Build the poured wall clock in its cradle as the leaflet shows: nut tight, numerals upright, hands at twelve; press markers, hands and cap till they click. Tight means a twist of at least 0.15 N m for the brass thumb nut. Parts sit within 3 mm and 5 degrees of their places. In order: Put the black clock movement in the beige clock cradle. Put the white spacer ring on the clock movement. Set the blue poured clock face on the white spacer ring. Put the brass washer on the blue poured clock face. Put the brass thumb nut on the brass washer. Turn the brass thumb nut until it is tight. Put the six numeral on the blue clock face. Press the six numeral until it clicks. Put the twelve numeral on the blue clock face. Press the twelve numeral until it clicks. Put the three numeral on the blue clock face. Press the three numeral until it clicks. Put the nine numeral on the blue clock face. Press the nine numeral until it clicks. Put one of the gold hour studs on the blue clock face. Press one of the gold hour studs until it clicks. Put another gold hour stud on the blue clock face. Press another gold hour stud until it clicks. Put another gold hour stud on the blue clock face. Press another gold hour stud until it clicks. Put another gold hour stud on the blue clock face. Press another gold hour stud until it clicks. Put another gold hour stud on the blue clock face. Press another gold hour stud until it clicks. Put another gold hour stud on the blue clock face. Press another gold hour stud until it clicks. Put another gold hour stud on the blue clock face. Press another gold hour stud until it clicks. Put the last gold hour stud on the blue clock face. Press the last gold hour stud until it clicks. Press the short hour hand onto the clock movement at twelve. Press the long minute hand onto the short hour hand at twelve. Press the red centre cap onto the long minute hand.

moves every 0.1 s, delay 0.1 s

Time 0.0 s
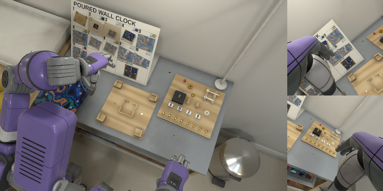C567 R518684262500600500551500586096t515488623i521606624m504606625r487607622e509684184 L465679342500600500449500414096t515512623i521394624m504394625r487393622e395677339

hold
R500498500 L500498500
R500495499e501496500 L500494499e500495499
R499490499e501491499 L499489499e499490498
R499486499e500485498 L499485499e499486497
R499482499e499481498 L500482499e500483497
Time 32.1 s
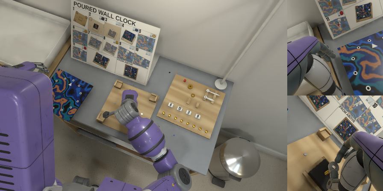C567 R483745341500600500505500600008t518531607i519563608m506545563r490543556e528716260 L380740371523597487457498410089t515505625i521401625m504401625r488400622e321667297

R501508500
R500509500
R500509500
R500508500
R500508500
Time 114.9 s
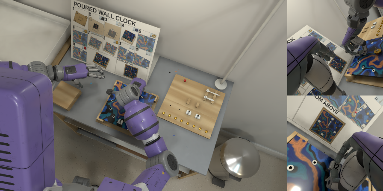C567 R491752359499600498539502592006t518531606i519561608m506544563r490542556e517717272 L444724362536593512412538471096t515509624i521398625m504398625r488397622e341666321

R500499500t500499500i500501500
R500498500t500498500i500502500
R500496500t500497501i500502500
R501493501t500498500i500502500
R503495508m500500501r500500501
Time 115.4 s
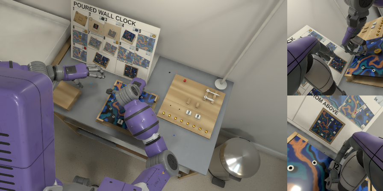C567 R491751359499600498539502592009t518529607i519563608m506544563r490542556e517717272 L444724362536593512412537471096t515509624i521398625m504398625r488397622e341666322

R505498514i499501500m500499505r500499505
R504501510t499500500m500500506r500498506
R501502504m500500506r500498506
R500503500m500500506r500499505
hold
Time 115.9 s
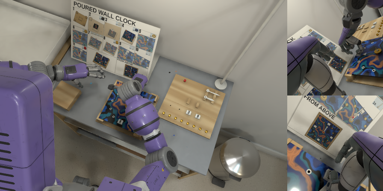C567 R493750364499600498539502592011t518528607i518565608m506544569r490540562e517715275 L444724362536593512412537471096t515509624i521398625m504398625r488397622e341666322

R500502500m500500503
R500502500
hold
hold
R500504500
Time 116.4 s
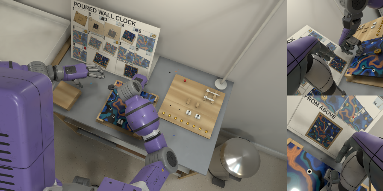C567 R493750363499600498539502592010t517529606i518565608m506544573r490540565e517715275 L444724362536593512412538471096t515509624i521398625m504398625r488397622e341666321

R500506500
R500509499t500500501
R500511499
R500512500t501499502
R500513500
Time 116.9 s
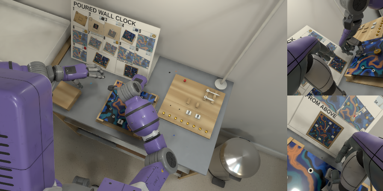C567 R492751363499600498539502592009t516530604i518565608m506544573r490540565e516715274 L444724361536593512412538471096t515509624i521398625m504398625r488397622e341666321

R501513500t502498504
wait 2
R502505501t503493506i500503500
R502499501t503492506i499503500m500500501
R501495501t502492505
R502493498t502493504r500500501
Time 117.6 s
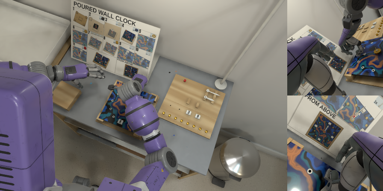C567 R493751364499600498539502592013t518528606i518567608m506544574r490540565e516715275 L444725362536593512412537471096t515509624i521398625m504398625r488397622e341666322

R516491491t501496502
R533491485t499502498e526495482
R544495481500501500500t498504497e531493476
R546498480t498504497e529493472
R546500479500501500500e527493471
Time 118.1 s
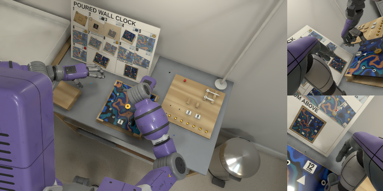C567 R505747358499600498539502592017t518524608i517568608m506544574r490540566e525713268 L444724362536593512412538471096t515509624i521398625m504398625r488397622e341666321

R546500479500501500500e526492471
R547500479500501500500e525490471
R546500480500501500500e523488472
R546501479500501500500e521486472
R546501479
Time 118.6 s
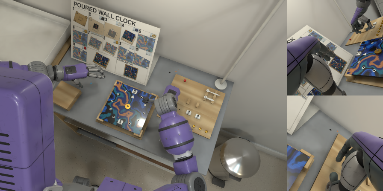C567 R530747347499600498541502591015t517526607i517568608m506544574r490540566e539708252 L444724362536593512412538471096t515509624i521398625m504398625r488397622e341666321

R547501479500501500500
R543505480
R529513487500501500500
R516520493
R507515497
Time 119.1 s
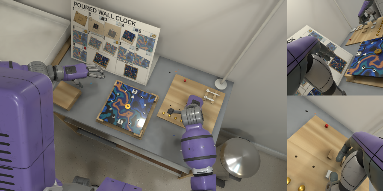C567 R552749336499600499542502591015t517526607i517568608m506544574r490540566e547702240 L444724362536593512412538471096t515509624i521398625m504398625r488397622e341666321

hold
hold
hold
R499506500
R499512500
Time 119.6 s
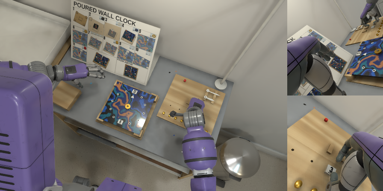C567 R554753336499600499542502591015t517526607i517568608m506544574r490540566e547702239 L444724362536593512412538471096t515509624i521398625m504398625r488397622e341666321

R500512500
R500508500
R500504500
hold
hold
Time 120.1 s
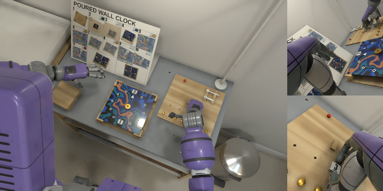C567 R554758336499600498542502591015t517526607i517568608m506544574r490540566e545704239 L444724362536593512412538471096t515509624i521398625m504398625r488397622e341666322

Rt500501500i500497500
Rt501504500i501495500
Ri501495500
Rt500504500i501494500
Ri501495500
Rt499497500i500495500
R500501500t500500499i500498499
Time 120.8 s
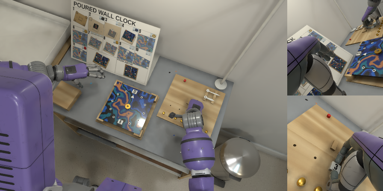C567 R554758336499600498542502591008t517530607i518561609m506544574r490540566e545704239 L444724362536593512412538471096t515509624i521398625m504398625r488397622e341666321

Rt501504497i501496497m500500498r500500498
Rt501508496i501495496m500500497r500500497
Rt501507497i501494496m500500497
R500499500t500507497i501491496m500500497r500500497
R500496500m500500497r500500497
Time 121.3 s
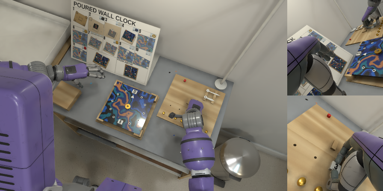C567 R554758336499600498542502591007t518531606i518561608m506544572r490540564e545704239 L444724362536593512412538471096t515509624i521398625m504398625r488397622e341666321

R500492500m500500497
R500488500m500500497r500500497
R499484500
R491477500m500500497r500501497
R480472500500499500500
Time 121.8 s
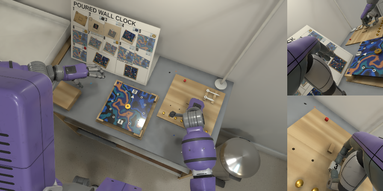C567 R554753335499600498543502591006t518531607i518561608m506544567r490540559e546703239 L444724362536593512412538471096t515509624i521398625m504398625r488397622e341666322

R467481499m500500497r500501498
R456493498
R452500498499499501500
R451500498m500501499r500501499e490512509
R451500498500499500500
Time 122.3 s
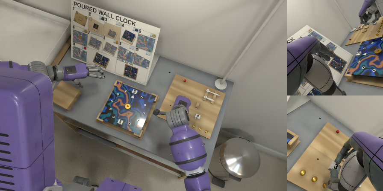C567 R535745335499600498541502591006t518531607i518561608m506544564r490542557e545705240 L444724362536593512412537471096t515509624i521398625m504398625r488397622e341666321

R451500498500499500500
R452500498500499500500
R453501498500499500500
R461508498
R474514499499499500500
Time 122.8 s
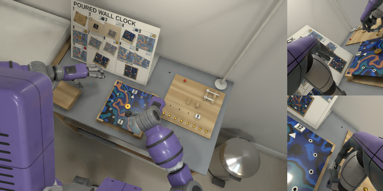C567 R508745334499600499540501592007t518531607i518561608m506545563r490542556e536714247 L444724362536593512412537471096t515509624i521398625m504398625r488397622e341666322

R487511499
R496504500
hold
hold
R500501500500497500500
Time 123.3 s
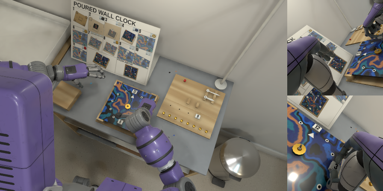C567 R501749333499600498539502592007t518531607i518561608m506545563r490542556e532717249 L444724362536593512412538471096t515509624i521398625m504398625r488397622e341666321

R501503500500494500500
R501506499
R500507499
R499507500
R500505501
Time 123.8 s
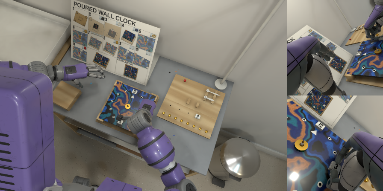C567 R502751333499600498534502594007t518531607i518561608m506545563r490542556e533717247 L444724362536593512412538471096t515509624i521398625m504398625r488397622e341666321

R500503500
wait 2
R500502500t499503499i501495498
R500500500t500501500i500499500
R500499500t500499500i500501500
R500498500t500498500i500502500
R500496500t500497500i500502500
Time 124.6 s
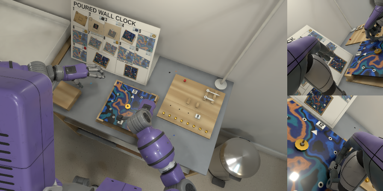C567 R501752333499600498534502594007t518531607i518562609m506545563r490542556e532717247 L444725362536593512412537471096t515509624i521398625m504398625r488397622e341666321

R501494501t500497500i500502500
R503495508i500503500m500500502r500499502e503496507
R505498514t500500499i500502499m500499505r500499505
R504501510m500500506r500499505
R502502504t499501500m500500506r500499506
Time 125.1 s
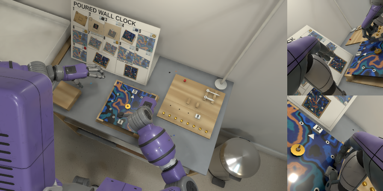C567 R503750336499600498534502594013t518527607i518565608m506544565r490542558e533716250 L444724362536593512412537471096t515509624i521398625m504398625r488397622e341666322

R500503500t499501500m500500506r500499505
R500503500m500499505r500499504
R500502500
hold
Rt500500501
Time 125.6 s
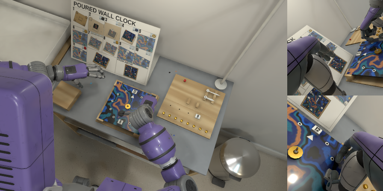C567 R503750337499600498534502594011t517529606i518565608m506543574r490540566e533716251 L444724362536593512412538471096t515509624i521398625m504398625r488397622e341666321

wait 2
R500504500
R500506500
R500509499
R500511499
R500512499500500500500t501499503
R500513500
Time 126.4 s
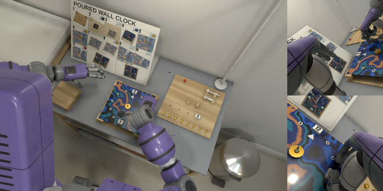C567 R503751337499600498534502594010t517530604i518565608m506543574r490540566e532716250 L444724361536593512412538471096t515509624i521398625m504398625r488397622e341666321

R501513500t502498504
hold
Rt503497505
hold
R501511501t503493507i499503500
R501505501t503492507
R501499501t503491507
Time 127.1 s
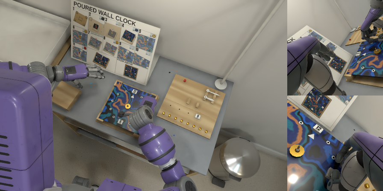C567 R503751337499600499534502594010t517530604i518566608m506543574r490540566e532716250 L444724361536593512412538471096t515509624i521398625m504398625r488397622e341666322

R500496499
R503494498t502493504
R520492497
R539491496500502500500t499501498
R550495495500503500500t498504496
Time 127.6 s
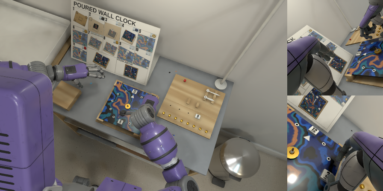C567 R507748337499600498534502594020t520521611i517568608m506543574r490540566e535714249 L444724362536593512412538471096t515509624i521398625m504398625r488397622e341666321

R554498494500503500500e523479479
R556499494t499503498e522477480
R555500495500502500500e518479482
R555501494500503500500
R555500494500503500500
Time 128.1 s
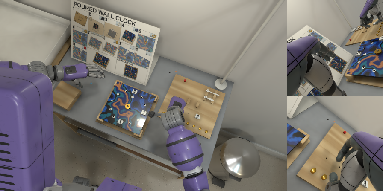C567 R535747334499600498538502592016t518525607i517568608m506543574r490540566e546703239 L444724362536593512412538471096t515509624i521398625m504398625r488397622e341666321

R555501494501503500500
R551504495
R537513496500502499500
R521520498
R508516499
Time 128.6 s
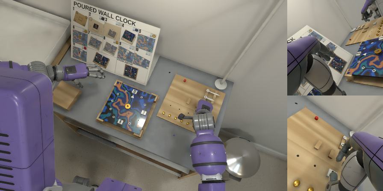C567 R562749331499600498543502590015t518526607i517568608m506543574r490540566e550697235 L444724362536593512412538471096t515509624i521398625m504398625r488397622e341666321

hold
hold
R499500500
hold
hold
R500506500
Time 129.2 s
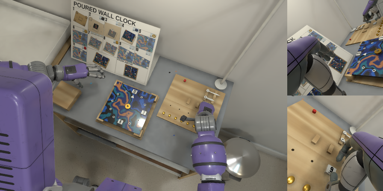C567 R564753331499600498543502590015t518526607i517568608m506543574r490540566e549698235 L444724362536593512412538471096t515509624i521398625m504398625r488397622e341666321

R500512500500499500500
R499512500
R500508500
R500505500
hold
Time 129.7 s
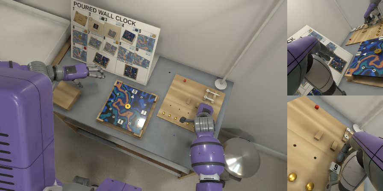C567 R564758331499600498542502591015t518526607i517568608m506543574r490540566e548700235 L444724362536593512412538471096t515509624i521398625m504398625r488397622e341666321

hold
hold
Rt500502500i501497500
Rt500504500i501495500
hold
Rt500503500i500495500
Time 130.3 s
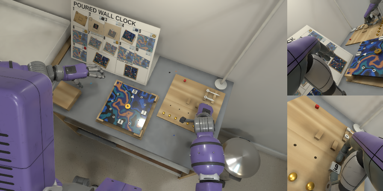C567 R564758331499600498542502591013t517527607i518566608m506543574r490540566e548700235 L444724362536593512412538471096t515509624i521398625m504398625r488397622e341666321

Rt500502500i500495500
Rt500497500i501495500
Rt500498499i500499499
Rt500503498i500498498m500500499
Rt501507497i501496497m500500497r500500497
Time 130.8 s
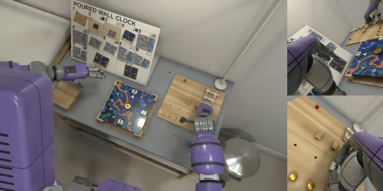C567 R564758331499600498542502591009t517527607i518560608m506543574r490540566e548700235 L444724362536593512412538471096t515509624i521398625m504398625r488397622e341666321

Rt501508497i501493497
R500499500m500500497r500500497
R500496500t500506498i501491497m500500497r500500497
R500492500i502491496m500500497
R500488500m500500497r500500497
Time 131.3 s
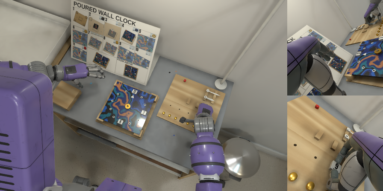C567 R564757331499600498542502591006t518531606i518561608m507544570r490540562e548700235 L444724362536593512412538471096t515509624i521398625m504398625r488397622e341666321

R500483500
R495473501m500500497r500501497
R487466502
R474473505m500500497
R461483507500499501500m500501498r500501499
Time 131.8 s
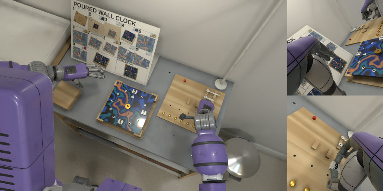C567 R561746331500600499542501591006t518531607i519561608m507544566r490541558e551696234 L444724362536593512412538471096t515509624i521398625m504398625r488397622e341666321

R453493509e494510513
R450498509e491513516
R450500509m500501499r499501499
R451500509
R450501509499499500500
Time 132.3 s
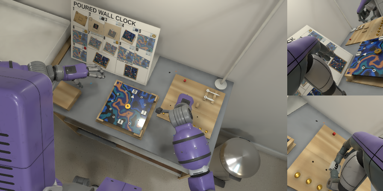C567 R537741336499600499542502591007t518531607i519561608m507545563r490542557e547702241 L444724362536593512412537471096t515509624i521398625m504398625r488397622e341666321

R449500510
R449500510500499500500
R451500509
R450500509500499500500
R450500509e475511527
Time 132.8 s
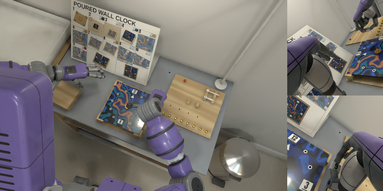C567 R510741341499600498540502591007t518531607i519561608m506545563r489543556e535712255 L444724362536593512412537471096t515509624i521398625m504398625r488397622e341666322

R450500509
R450500509
R451500509500499500500
R450501509
R454504508
